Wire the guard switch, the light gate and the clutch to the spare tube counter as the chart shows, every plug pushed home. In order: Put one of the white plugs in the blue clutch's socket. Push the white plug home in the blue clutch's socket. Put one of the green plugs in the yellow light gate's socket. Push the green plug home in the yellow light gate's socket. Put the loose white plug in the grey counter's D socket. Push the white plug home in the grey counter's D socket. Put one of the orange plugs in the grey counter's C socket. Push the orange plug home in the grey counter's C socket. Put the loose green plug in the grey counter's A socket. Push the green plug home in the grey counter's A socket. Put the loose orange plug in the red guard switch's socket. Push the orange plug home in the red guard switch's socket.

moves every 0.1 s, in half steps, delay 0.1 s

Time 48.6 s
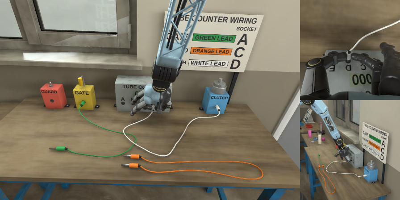C533 R507623422490590542400492495009t500480657i530595676m500512660r470595676e516462333

Rt500496500m500503500
Rm500504500
Rt500499500i500511494m500505500r500511494
Rt500501500i500519489r500517491
R501500498t500502500i500520488r500519488
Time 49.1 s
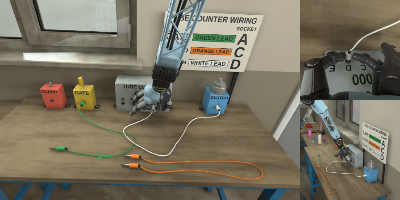C533 R507623422490590542400492495016t500477657i530600673m500517661r470600674e516462333

R499500488500496500500i500518488r500516489
R499502479502492501500i500512491r500513490
R498504477502490501500i500507494r500509493
R498508481502492501500i500504497r500505496
R497506492502494501500
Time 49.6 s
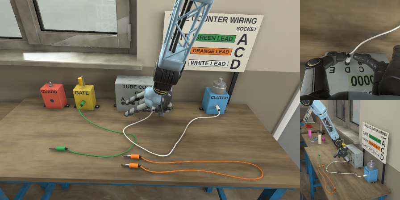C533 R507624418488590542401491490016t500479657i530623658m500518661r470623659e519463330

Ri500501499r500501499
R501500498
hold
hold
hold
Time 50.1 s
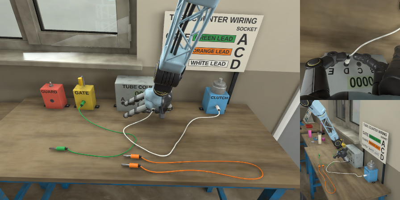C533 R506624417487590542401491488016t500479657i530624657m500518661r470624657e521464328

R503500499
hold
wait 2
Rt500503500m500496499
Rt500505500m500494499
hold
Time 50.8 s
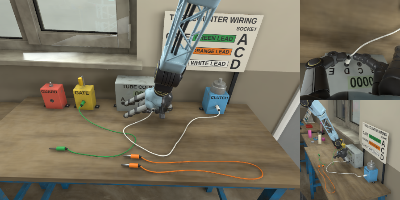C533 R507625417487590542401491488013t500480657i530624657m500517660r470624657e522464327

Rt500504500m500495500
Rt500504500m500495500
Rt500498500m500495500
Rm500494500
Rm500494499
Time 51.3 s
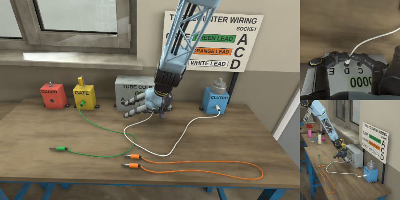C533 R507625417487590542401491488005t500483658i530624657m500511661r470624657e522464327

Rm500494499
Rm500494499
R500500504t500505498i500499501m500494496
R501500512i500497503m500494496r500497503
R499500520i500495504r500495504
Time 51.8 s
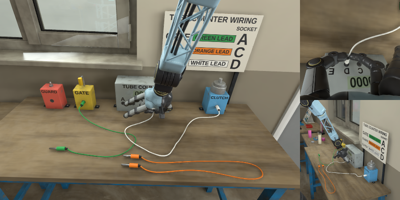C533 R507625417487590542401491488002t500481658i530624657m500507660r470624657e522464328

R499500524i500495504m500494497r500495505
R499500526t500505499i500495504r500495504
R499498529i500496503m500492496r500496503
R499498535t500505499i500496503
R500498536m500490495r500497502
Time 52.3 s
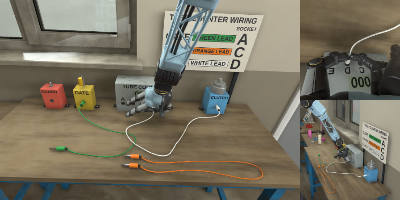C533 R507625420487590542401491489001t500484657i530617663m500508660r470617664e521466329

R499500529t500505498i500497502
Rm500489494r500497502
R500498522
Rt500506498i500498502m500488494r500498502
Ri500498502m500487493r500498502
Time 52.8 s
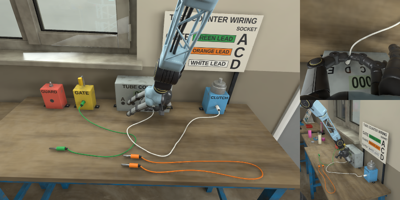C533 R507625422487590542401491489000t500484656i530613665m500508659r470613666e521467329

R498498517t500505498i500499501m500490494r500499500
R500498509t500499500i500505496m500500498r500505496
R499498502501498498500t500492502i500511492m500512500r500511491
R500498496t500489503i500511491m500516501r500512491
R499496488t500489503m500516501
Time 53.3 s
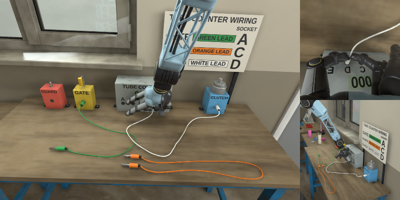C533 R506625422487590542401491489009t500481656i530620661m500514659r470619661e521466330

R500494487t500491502m500508501
R502480481t500497499m500502500
R503460475t500500499
R500444460500496500500
R494438444500486500500e526448437
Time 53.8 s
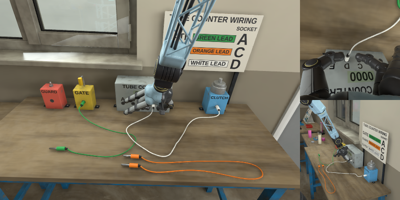C533 R507619417488590542401492488028t500473657i530624657m500525660r470625657e521461328

R490450429499472502500e549472413
R486470418499460502500e568504393
R482488413499452502500e578536380
R479496414499446502500e575554377
R482498422499442502500
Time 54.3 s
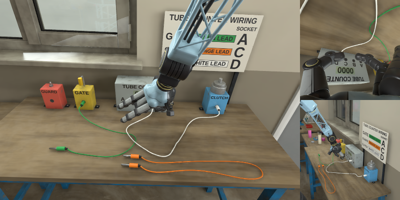C533 R503610398476590536409492460028t500473658i530624657m500524660r470625657e532455307

R480500430501440503500
R480504439501440503500
R480508446499442502500
R479512447499442502500
R478518445499442502500
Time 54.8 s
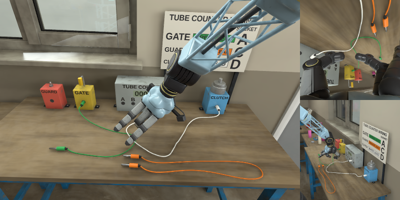C533 R498611381461590520441492420028t500473658i530624657m500524660r470625657e544470285

R478524436497442501500
R477532429497444501500e509546486
R477538429498446499500e510548480
R480536437499456502500e510558476
R484526455500470500500e509564467
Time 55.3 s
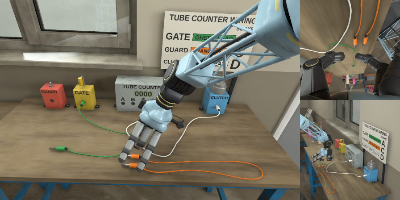C533 R492618363457590499486492401028t500473658i530624657m500524660r470625657e547481279

R493514479498486499500e509548471
Re504524491
hold
R500500500
R500504500
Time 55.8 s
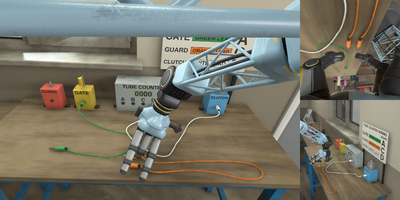C533 R491621359457590494496491401028t500473658i530624657m500524660r470625657e548491274

R502526501
R502546505e499546502
R500554504e499556497
R501548503e497552501
R499538502e497538501
